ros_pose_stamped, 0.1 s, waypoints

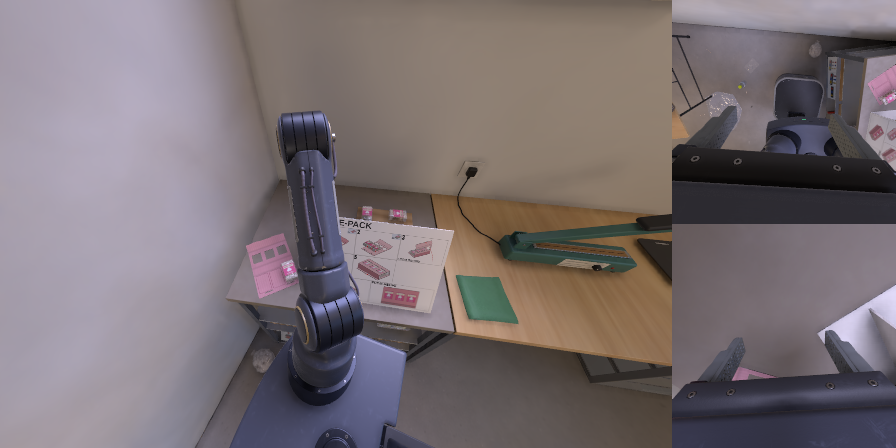R 279 -555 71, 0 0 -100, -94 34 0, 96. L 411 172 548, 0 0 -100, 0 -100 0, 110. Base. Head -70 51. Camera -1 -73 776, 22 -59 -77, -94 -35 0
right_pose: {position: {x: 0.2789, y: -0.5545, z: 0.0709}, orientation: {x: -0.576, y: 0.817, z: 0.001, w: 0.000}}
right_gripper: {position: 0.0960}
left_pose: {position: {x: 0.4108, y: 0.1718, z: 0.5484}, orientation: {x: 1.000, y: 0.000, z: -0.001, w: 0.000}}
left_gripper: {position: 0.1100}
base: {forward: 0.0000, left: 0.0000, turn_left: 0.000}
head: {pan: -1.214, tilt: 0.884}

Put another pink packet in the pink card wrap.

right_pose: {position: {x: 0.1981, y: -0.6183, z: 0.0717}, orientation: {x: -0.636, y: 0.771, z: 0.003, w: 0.001}}
left_pose: {position: {x: 0.4110, y: 0.1723, z: 0.5483}, orientation: {x: 1.000, y: 0.000, z: 0.000, w: 0.000}}
base: {forward: 0.0000, left: 0.0001, turn_left: 0.000}
head: {pan: -1.212, tilt: 0.883}
